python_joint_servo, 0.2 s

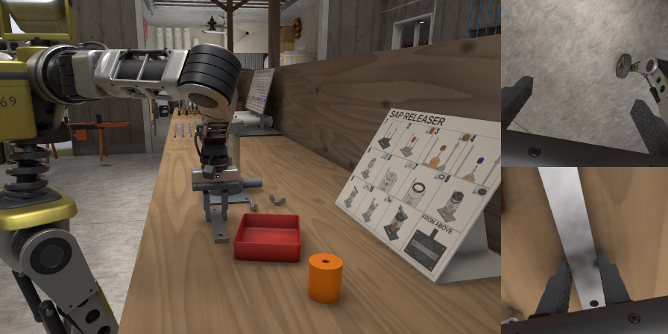R joints 92 77 -123 128 -110 66 -1, 299 -307 14, 0 0 -100, -83 56 0, 30. L joints 63 132 -61 111 109 -92 -16, 160 553 252, 0 0 -100, 0 -100 0, 110. Torso joints 451. Base. Camera -244 -986 342, 68 70 -23, 71 -70 -1
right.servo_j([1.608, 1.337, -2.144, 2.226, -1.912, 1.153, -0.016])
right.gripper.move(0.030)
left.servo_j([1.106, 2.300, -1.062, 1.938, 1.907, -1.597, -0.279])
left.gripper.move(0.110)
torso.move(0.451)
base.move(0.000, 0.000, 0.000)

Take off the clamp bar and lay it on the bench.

right.gripper.move(0.046)
